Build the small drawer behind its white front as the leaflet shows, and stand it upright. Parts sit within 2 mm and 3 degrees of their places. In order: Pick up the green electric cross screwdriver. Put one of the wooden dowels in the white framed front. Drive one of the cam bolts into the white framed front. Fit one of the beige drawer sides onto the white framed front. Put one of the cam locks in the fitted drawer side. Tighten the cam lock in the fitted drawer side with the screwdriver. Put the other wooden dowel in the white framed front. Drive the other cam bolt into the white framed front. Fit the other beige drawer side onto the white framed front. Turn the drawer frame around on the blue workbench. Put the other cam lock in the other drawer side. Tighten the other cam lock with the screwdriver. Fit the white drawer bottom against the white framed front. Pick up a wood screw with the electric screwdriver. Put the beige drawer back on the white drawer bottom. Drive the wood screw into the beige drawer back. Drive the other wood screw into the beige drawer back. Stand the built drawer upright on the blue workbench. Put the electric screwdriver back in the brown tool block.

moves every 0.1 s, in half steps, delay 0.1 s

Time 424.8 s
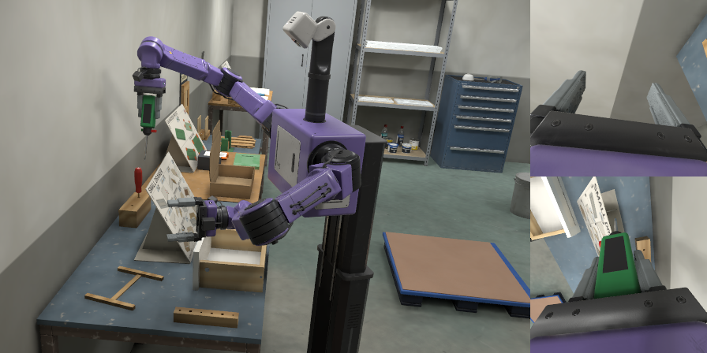C519 R409602677498600492400499507046e471577732 L443650576405500470500600500094e509619517

hold
hold
hold
hold
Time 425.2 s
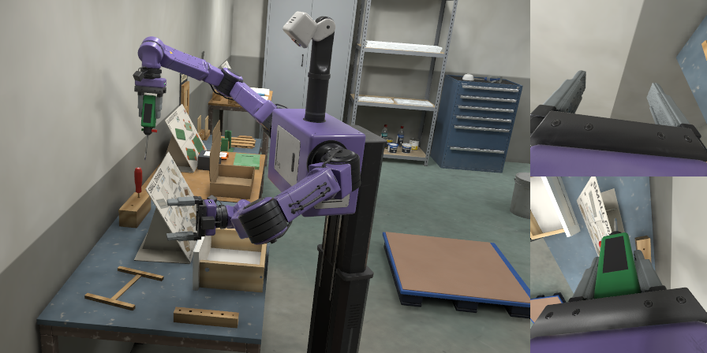C519 R409602678498600492400499507046e471577732 L443650577405500470500600500094e509619517

hold
R482514531507500500500
R461532561513500498500
R444546587521500498500
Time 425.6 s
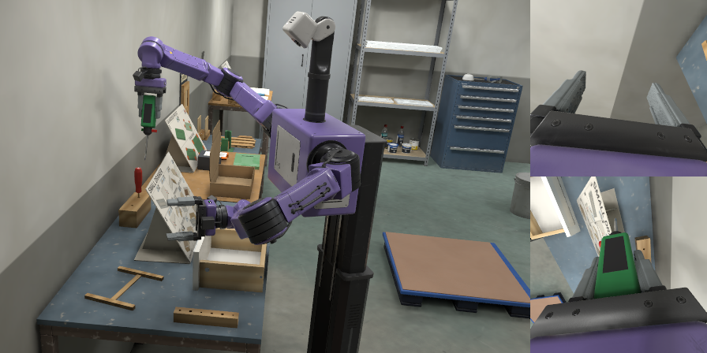C519 R409603679498600493400499507046e471577732 L443650577405500470500600500094e509619517

R436552595522500497500
R437552597525500498500
R437552597525500498500
R442556593523500499500
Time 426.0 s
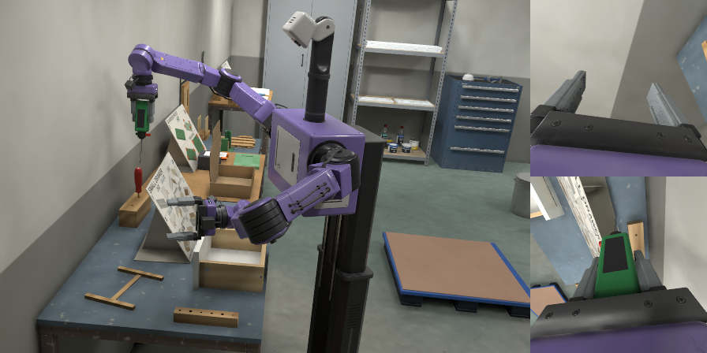C519 R399611693500600504400500507046e470577731 L443650577405500470500600500094e509619517

R443564588523500499500
R451574575519500500500
R460586562516500499500
R470596546512500500500
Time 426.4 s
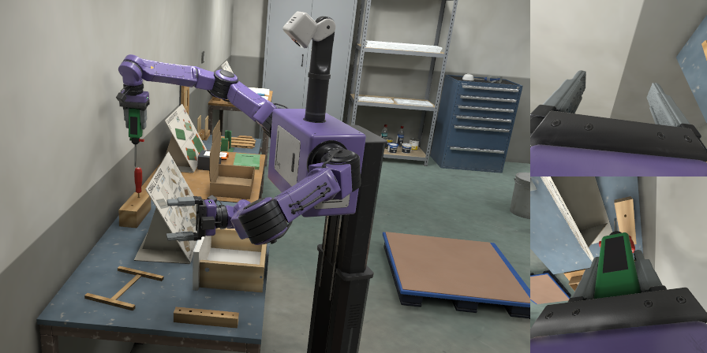C519 R390621707501599516400500507046e467579728 L443650577405500470500600500094e509619517

R480602532
R485606522506500501500
R489606517
R490600511503500501500
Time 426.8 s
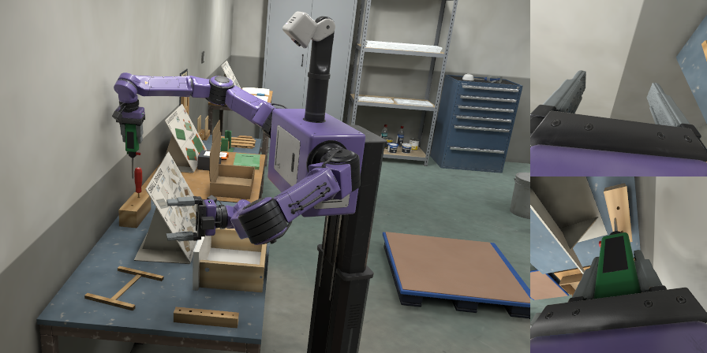C519 R385637714502598521400500507046e464585728 L443650577405500470500600500094e509619517

R494590509
R498580504
R500568500e494532502
R502546499e498528504
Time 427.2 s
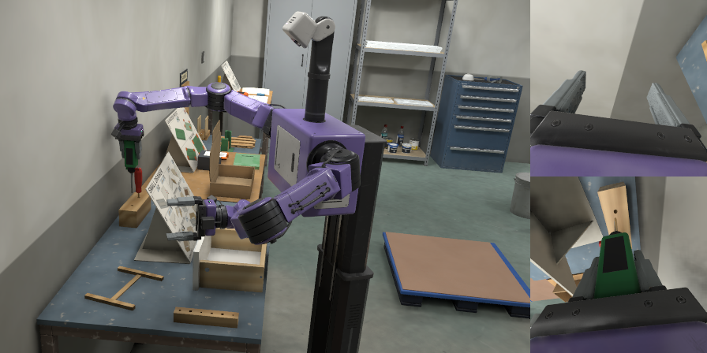C519 R384653716502597523400500507046e463591728 L443650577405500470500600500094e509619517

Re499516503
hold
hold
hold
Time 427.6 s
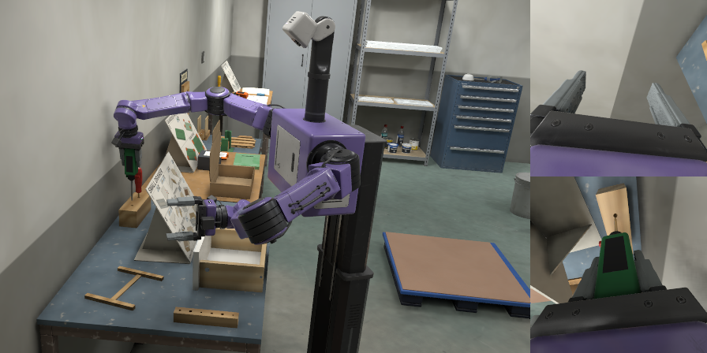C519 R384659716502597523400500507046e462594729 L443650577405500470500600500094e509619517

R503508501
R501518502
R502526503
R499524503
R501520502
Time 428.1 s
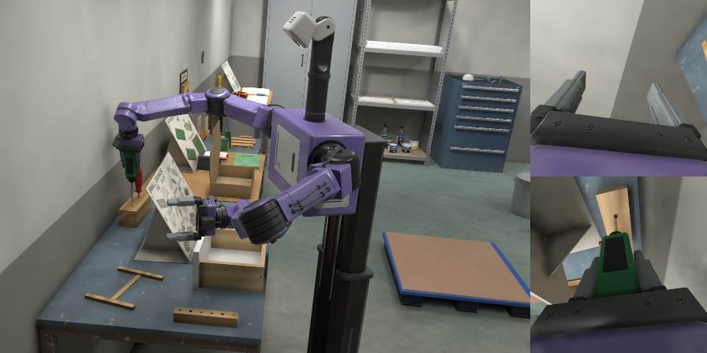C519 R384661716502597523400500507046e462595729 L443650577405500470500600500094e509619517

R502518499
R502518499
R502516499
hold
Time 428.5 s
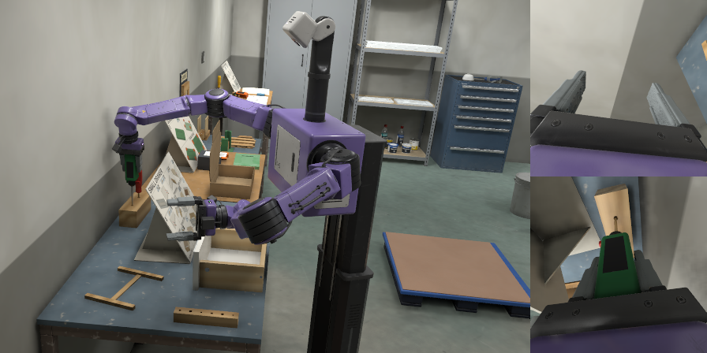C519 R384665716502597523400500507046e462596729 L443650577405500470500600500094e509619517

hold
R502502499
hold
hold
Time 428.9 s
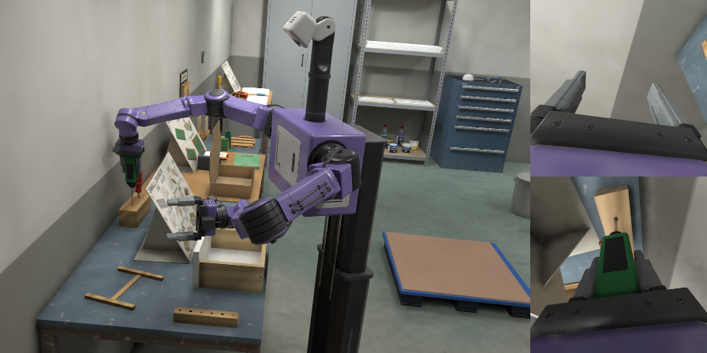C519 R384666716501597523400500507046e462597728 L443650577405500470500600500094e509618517

R500500500
R497498499
R497500499
R497506499
R499510498
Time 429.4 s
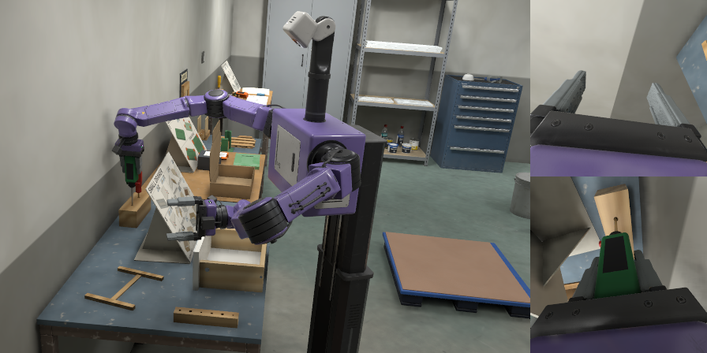C519 R384666716502597523400500507046e462597728 L443650577405500470500600500094e509619517

R500516500
R500520500
R498524501
R497514499
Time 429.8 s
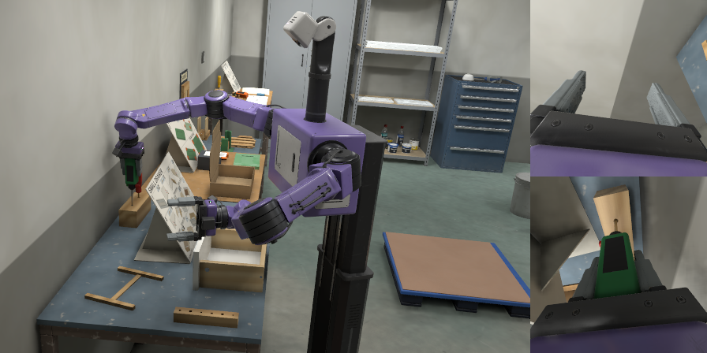C519 R384669716502597523400500507046e461598728 L443650577405500470500600500094e509619517

R502510499
R503508498
R502510499
R500512500
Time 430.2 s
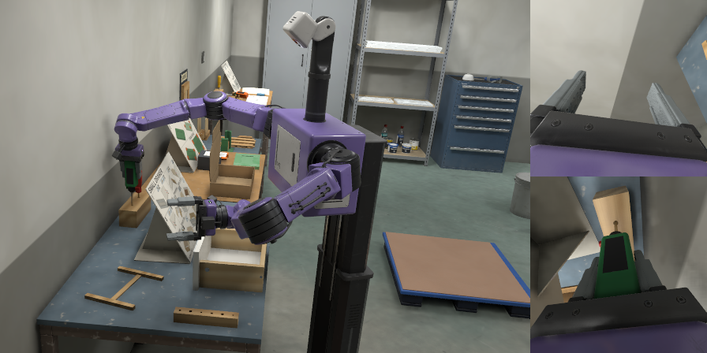C519 R384671716502597523400500507046e461598728 L443650577405500470500600500094e509619517

R500514500
R500512500
R502512499
R502510499
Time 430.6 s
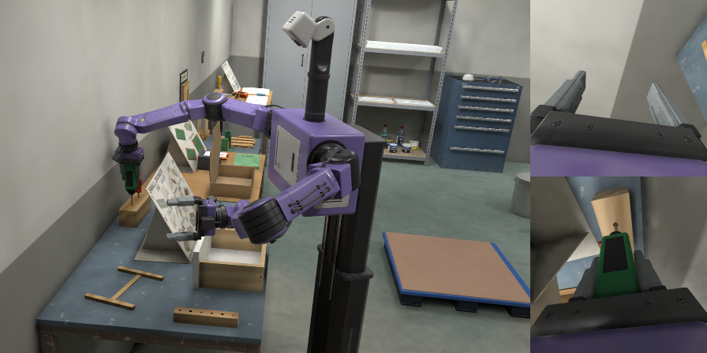C519 R384674716502597523400500507046e461599727 L443650577405500470500600500094e509619517

R502512499
R502512499
R502514499
R502512499
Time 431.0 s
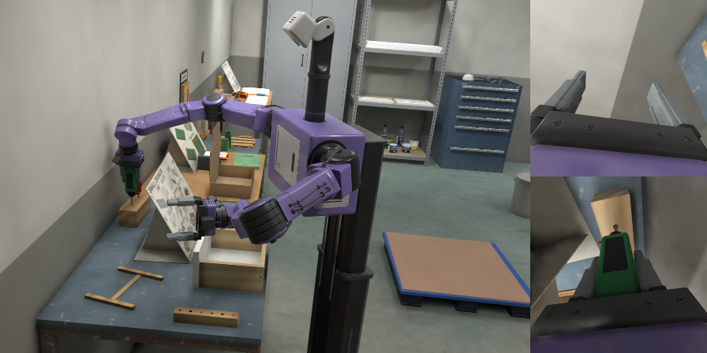C519 R384676716502597523400500507046e461600727 L443650577405500470500600500094e509619517

R502512499
R500510500
R500512500
R500510500
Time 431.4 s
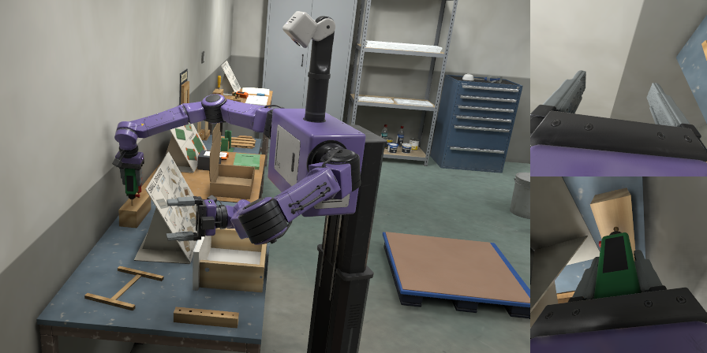C519 R384679716502597523400500507046e460601727 L443650577405500470500600500094e509619517

hold
hold
hold
R502502499500500500522
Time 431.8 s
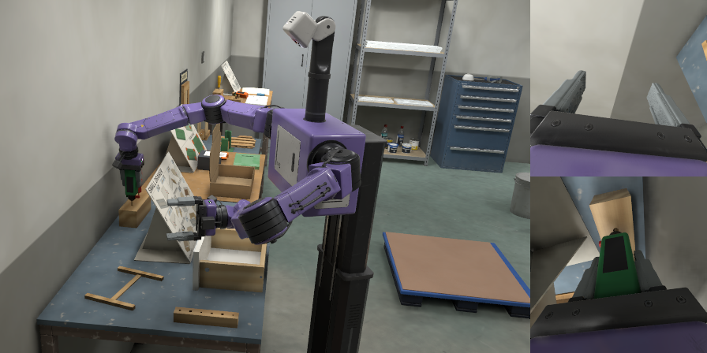C519 R384680716501597523400500507046e460602726 L443650577405500470500600500094e509618517

hold
hold
R500500500
hold
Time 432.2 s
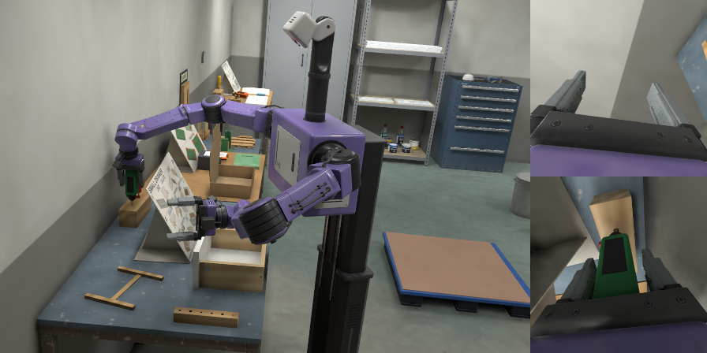C519 R384680716502597523400500507068e460602726 L443650577405500470500600500094e509619517

hold
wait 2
R500482500
R500452500
R500420500
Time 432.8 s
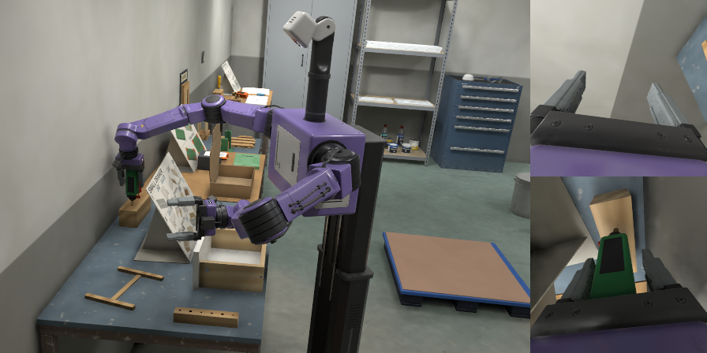C519 R384679716502597523400500507068e460602726 L443650577405500470500600500094e509619517

R500404500
R502398499
R504398499
R514394496502500499526
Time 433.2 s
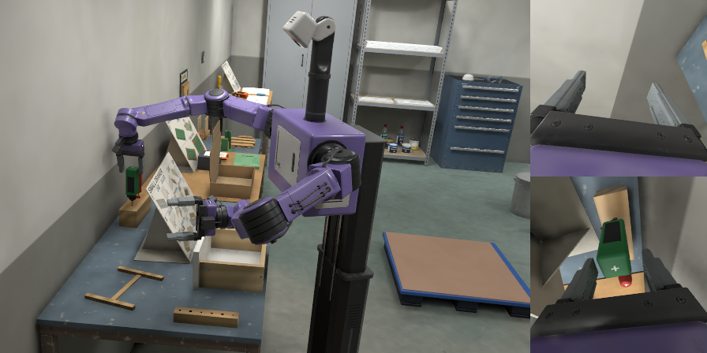C519 R384664716501597523400500507068e462596728 L443650577405500470500600500094e509619517

R529386490
R543380486
R555376481
R550396482e530472524
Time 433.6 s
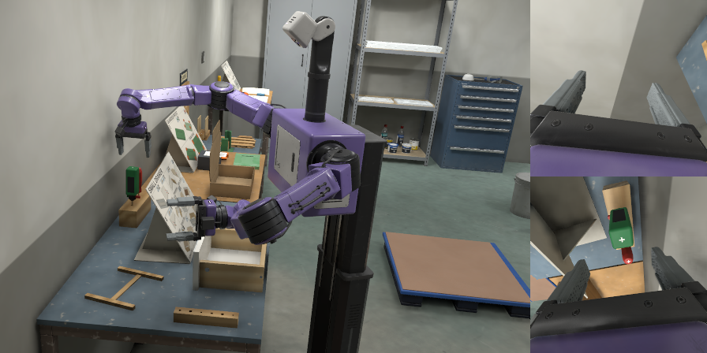C519 R388646715501597523400499507094e465589731 L443650577405500470500600500094e509619517

R533434488e520488516
R516472495e509496506
hold
hold
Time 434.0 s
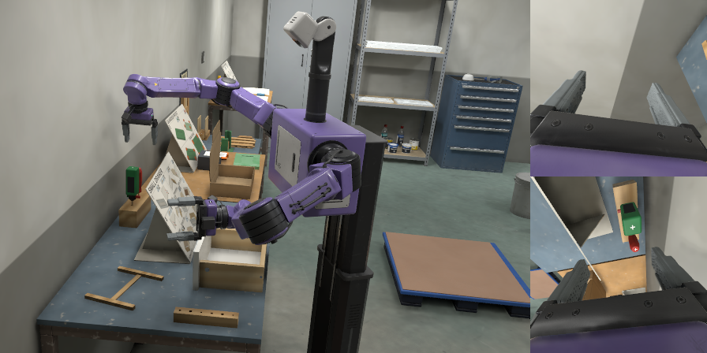C519 R394635713501597523400499507094e469586735 L443650577405500470500600500094e509619517

hold
hold
hold
hold
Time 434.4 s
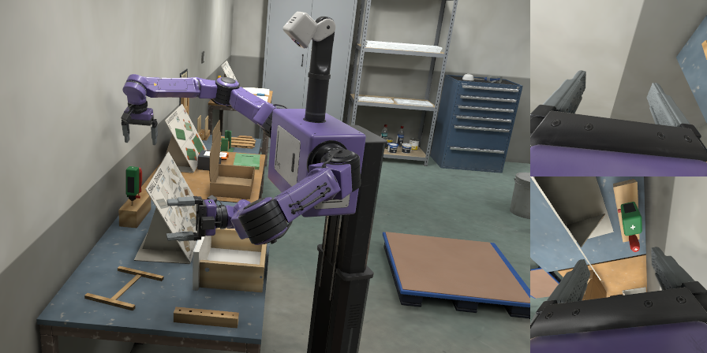C519 R394635713502597523400500507094e469586734 L443650577405500470500600500094e509619517

hold
hold
hold
hold
hold
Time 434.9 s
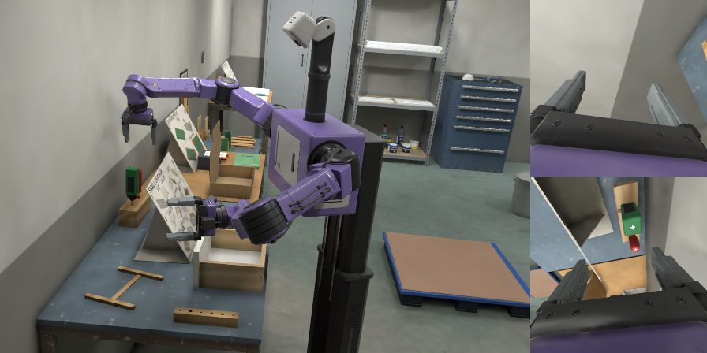C519 R394635713502597523400500507094e469586734 L443650577405500470500600500094e509619517

hold
hold
hold
hold
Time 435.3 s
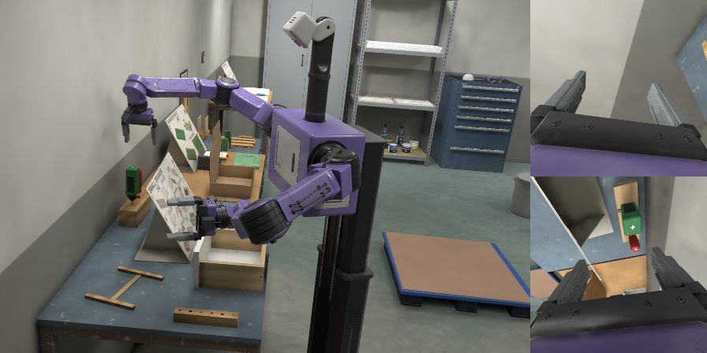C519 R394635713502597523400500507094e469586734 L443650577405500470500600500094e509619517

hold
hold
hold
hold
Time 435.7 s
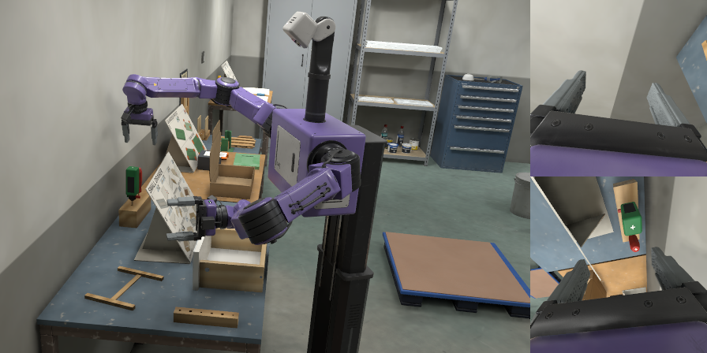C519 R394635713502597523400500507094e469586734 L443650577405500470500600500094e509619517

done
